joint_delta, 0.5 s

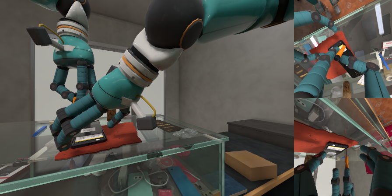R joints 115 59 -100 134 48 -48 -6, 428 -8 47, 56 46 -69, -63 77 0, 85, tips 0 -52 145, 12 51 147, -12 51 147. L joints 117 42 -87 83 -65 87 124, 473 35 100, 0 -2 -100, 49 87 -2, 14, tips 0 1 130, 12 -17 156, -12 -42 157. Torso joints 484. Base. Head -22 0. Camera 191 -34 113, 92 -38 0, -38 -92 0

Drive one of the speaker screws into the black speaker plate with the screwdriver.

R500500500500500500500501t500500500i500499500m500499500 L500500500500500500500495t500500497i500501500m500509498
